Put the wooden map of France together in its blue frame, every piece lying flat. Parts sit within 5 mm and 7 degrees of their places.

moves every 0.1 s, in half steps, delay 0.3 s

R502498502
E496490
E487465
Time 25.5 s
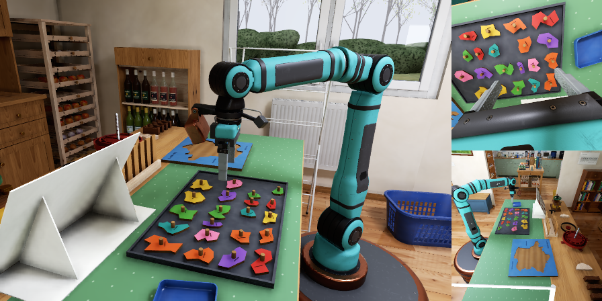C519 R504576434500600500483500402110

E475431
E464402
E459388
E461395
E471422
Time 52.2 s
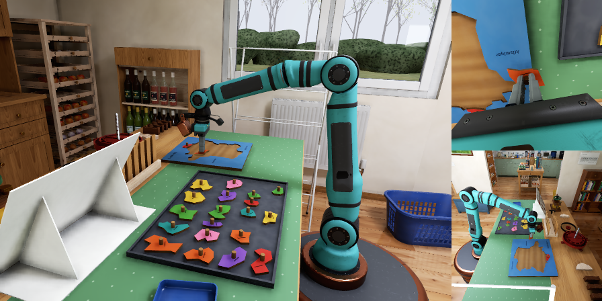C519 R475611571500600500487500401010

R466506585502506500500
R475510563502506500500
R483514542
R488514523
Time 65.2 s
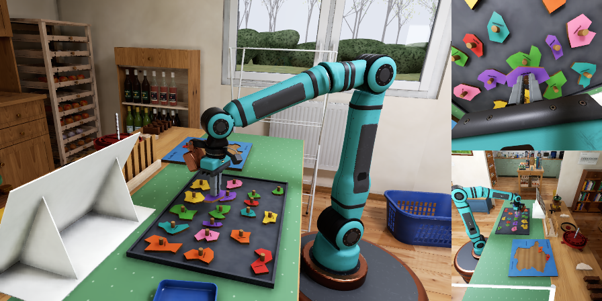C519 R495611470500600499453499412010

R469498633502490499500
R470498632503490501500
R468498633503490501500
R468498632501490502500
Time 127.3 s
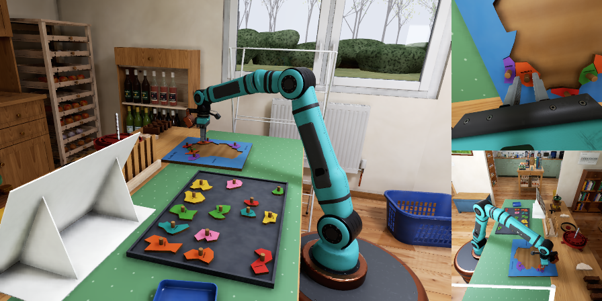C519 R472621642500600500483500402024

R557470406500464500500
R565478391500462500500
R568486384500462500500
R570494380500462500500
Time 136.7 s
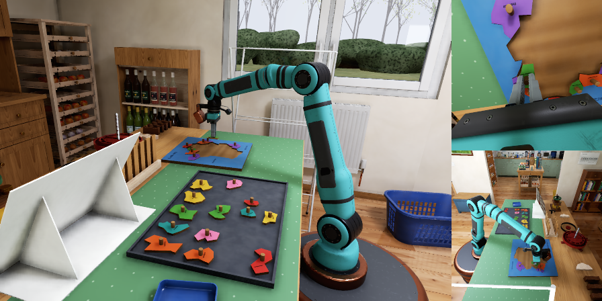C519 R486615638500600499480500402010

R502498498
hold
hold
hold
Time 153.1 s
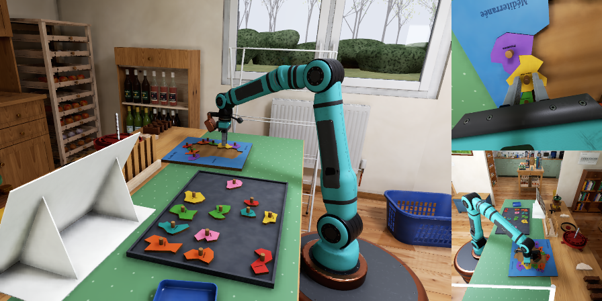C519 R502623631500600500479500402024

R509456441500510500500
R511464415500512500500
R515472393500514500500
R515478378500516500500
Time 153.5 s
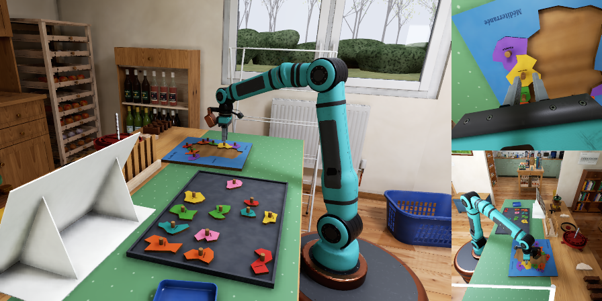C519 R502616628500600500477500403024

R518486370500516500500
R518492366500516500500
R517496365500516500500
R516498366500516500500
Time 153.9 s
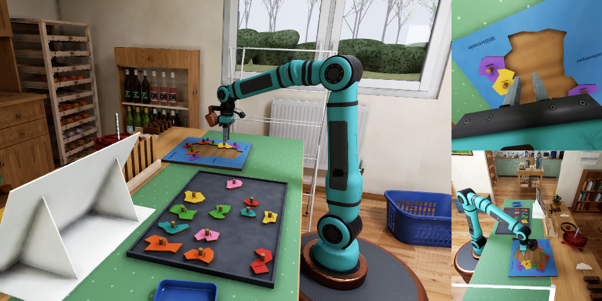C519 R504612609500600500468500405024

R517498366498514501500
R517498367498514501500
R516496367498516501500
R516498368498516501500
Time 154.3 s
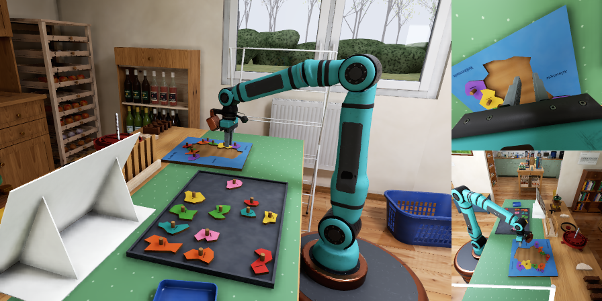C519 R507611586500600501459501409024

R517498367498516501500
R519498367498514501500
R516496368498516501500
R515496367498516501500
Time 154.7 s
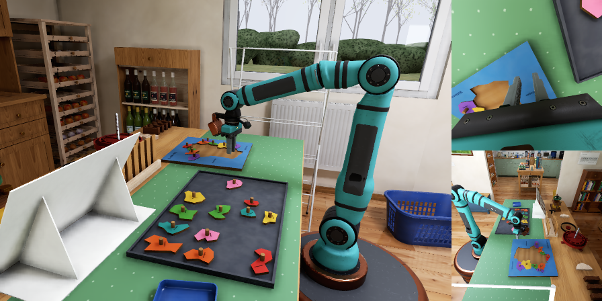C519 R509611563500600501451501413024

R517498366498516501500
R516498366500514500500
R517498368499514498500
R516498368497516500500
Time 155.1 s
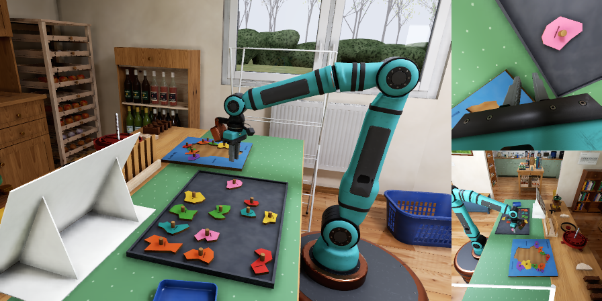C519 R512611540500600501443500418024

R517498368497516500500
R516498368498516501500
R515498368498516501500
R514498366499516501500
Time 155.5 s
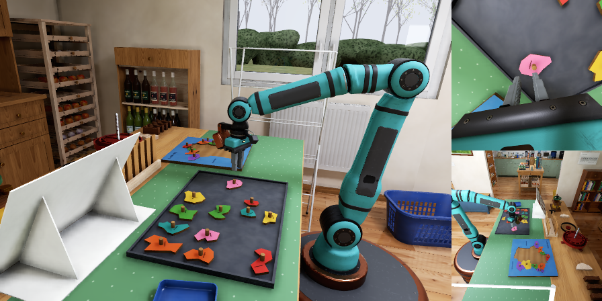C519 R515611517500600501436501423024

R516496366497516500500
R516496366497514500500
R517496367497516500500
R515498368497516500500
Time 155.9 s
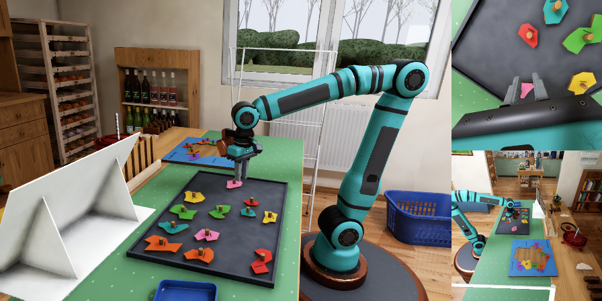C519 R518611494500600501428501430024

R515498367497516500500
R514498367497514500500
R515498364498514499500
R515498364498516499500
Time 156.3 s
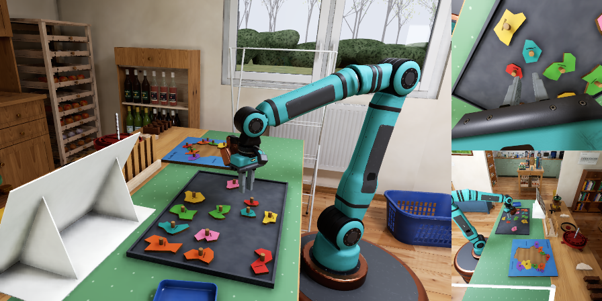C519 R521611471500600501422500437024

R515498366498516499500
R515498368497516501500
R515498367497514501500
R516498367497514501500
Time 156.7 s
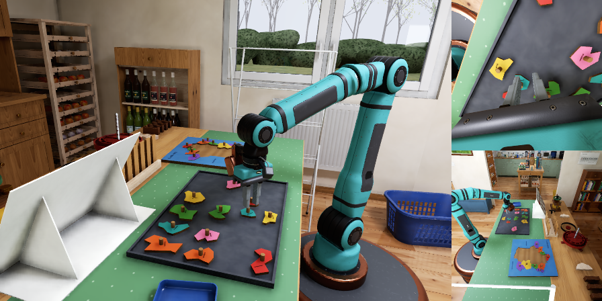C519 R523611448500600501417501445024

R515500372498516499500
R514502384498516499500
R511506406498514499500
R508510428498512499500
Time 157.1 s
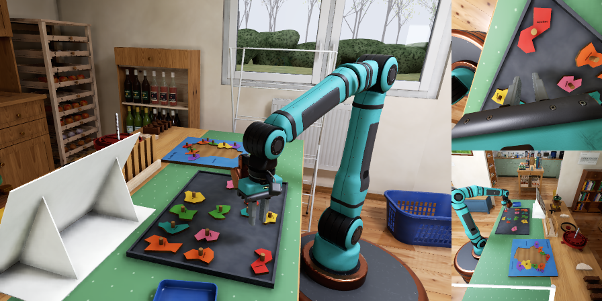C519 R526611425500600501412500452024

R507514452
R502516470500506500500
R502514486
R502512494
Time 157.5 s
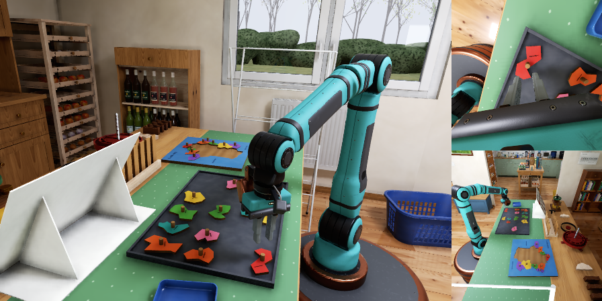C519 R528613409500600501408500460024

R503508499
R502504501
hold
hold
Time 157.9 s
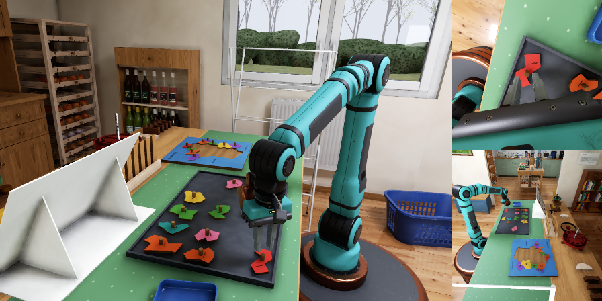C519 R528616406500600501408500462024

hold
hold
hold
R501498503
R502498505
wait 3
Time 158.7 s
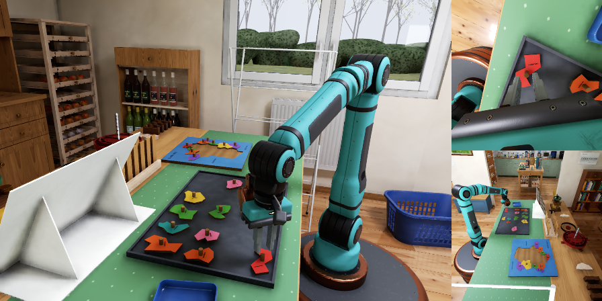C519 R528616406500600501408500462024

hold
R502510501
R502522501
R501532503
R501532503
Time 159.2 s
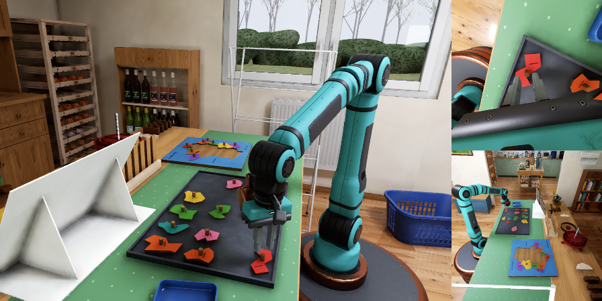C519 R528616407500600501408500462024

R503526503
R502518501
R502510501
hold
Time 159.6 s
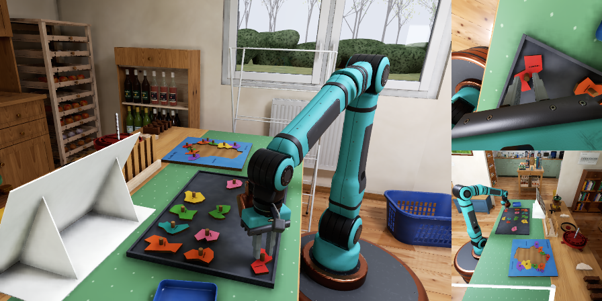C519 R528622407500600501408501462024

hold
hold
R504496502500500500476
hold
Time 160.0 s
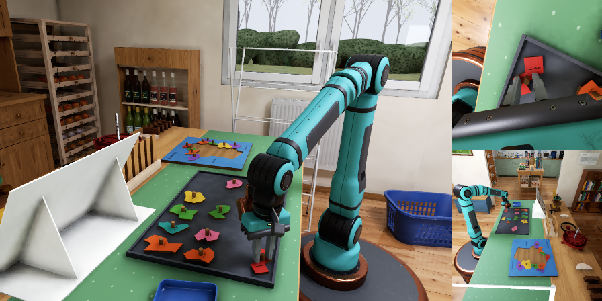C519 R528624407500600501408500462024

hold
hold
hold
R501492503
R501486503
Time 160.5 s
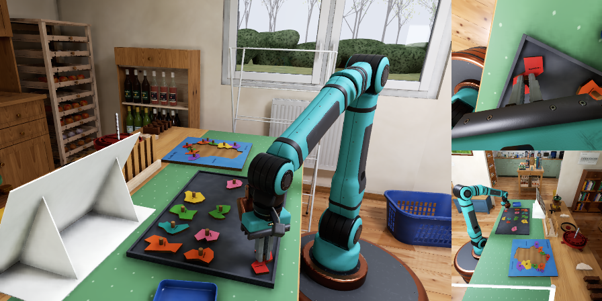C519 R528624407500600501408501462010

R500470504
R501456509499498502500
R501450524499494502500
R500452546500490500500
R497462573500486500500
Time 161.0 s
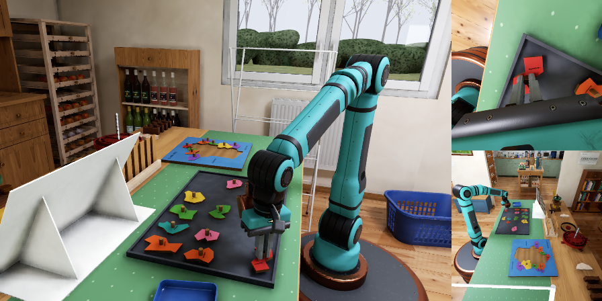C519 R528621407500600501408501462010

R496468597500484500500
R495476617500482500500
R495484630500482500500
R493492635500482500500
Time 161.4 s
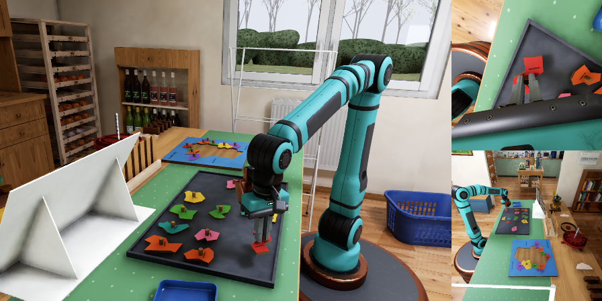C519 R527614416500600500410500456010

R494496638502482501500
R493498637502482501500
R494498637502482501500
R494498637502482501500
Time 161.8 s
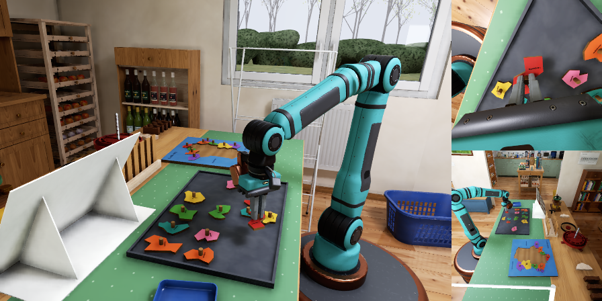C519 R526612438500600499416500446010

R495498638502482501500
R494498638502480501500
R493500637503480500500
R492498637503480500500
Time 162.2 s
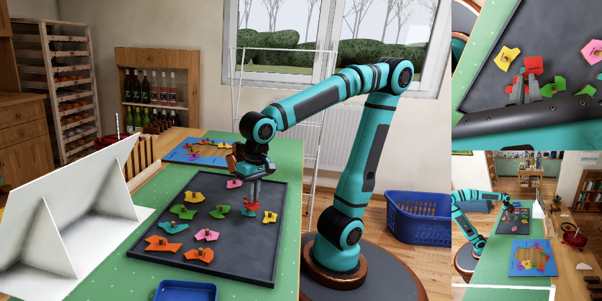C519 R524611461500600499422500437010

R492500638503482500500
R493498637501482501500
R494498638501482501500
R493498638503482503500
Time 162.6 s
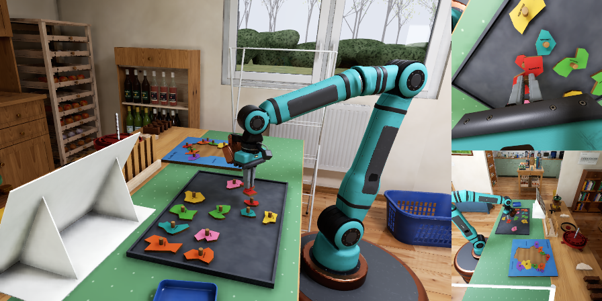C519 R523611485501600499430500428010

R492500638504482502500
R492500637503482500500
R492498637503480500500
R492498636503480500500
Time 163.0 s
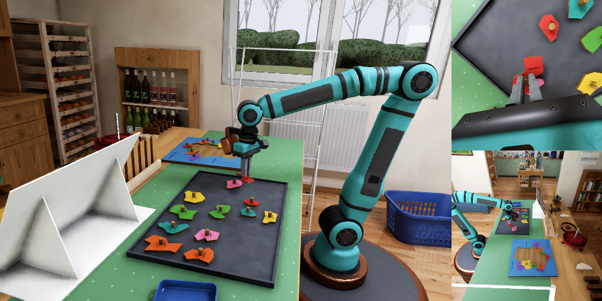C519 R522612509500600499438499421010

R492498638503480501500
R492500637502482499500
R491498638502482499500
R492500639502482499500
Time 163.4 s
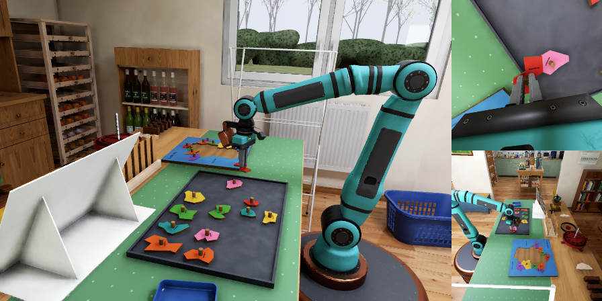C519 R520612532500600499448499415010

R493498639503482501500
R494498639503482501500
R492498638503482501500
R493500638502480499500
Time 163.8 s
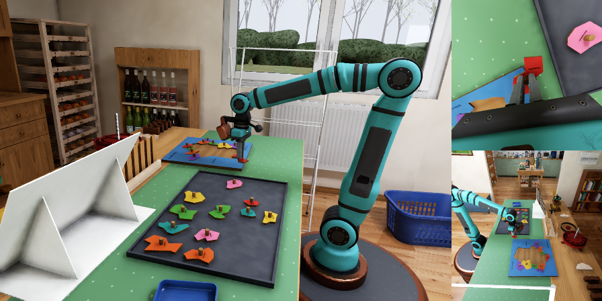C519 R519612556500600499458499409010

R491500637502480499500
R493500636502480499500
R493500635502482499500
R494502624502482499500
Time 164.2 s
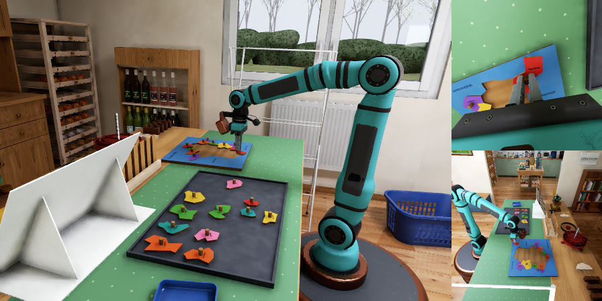C519 R517612580500600499468499405010

R492504607502482500500
R494508583502484500500
R498512560502488500500
R498516537502492500500
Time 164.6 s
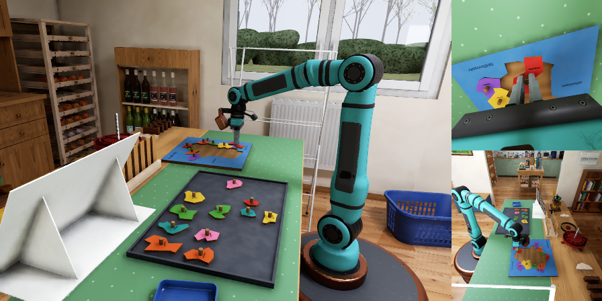C519 R516612603500600499479499402010

R499518518
R499514508
R502510502
R502506500
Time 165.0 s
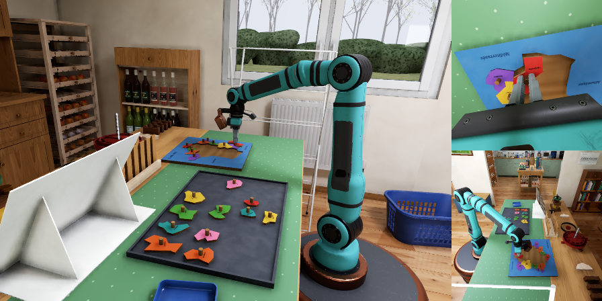C519 R515615613500600500486500401010

R502502498
hold
hold
hold
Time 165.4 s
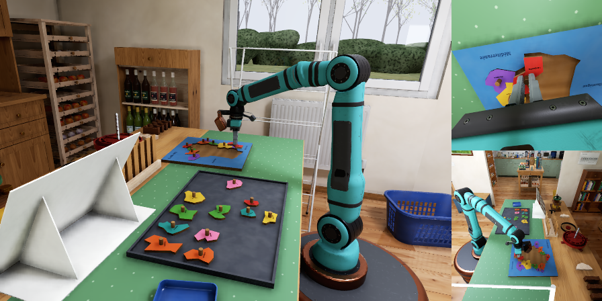C519 R515617614500600500486500401010

hold
R501496496
R501496494
hold
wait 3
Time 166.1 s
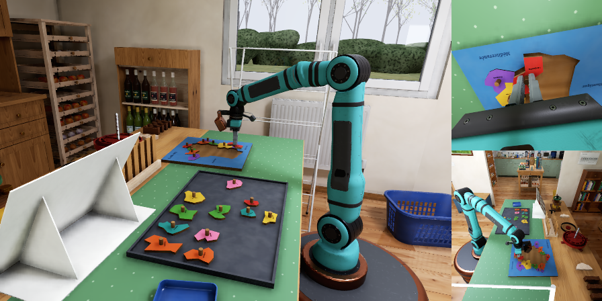C519 R515617613500600500486500401010

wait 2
R502508498
R502516498
R500522498
R500520498
R500516498
R502512498
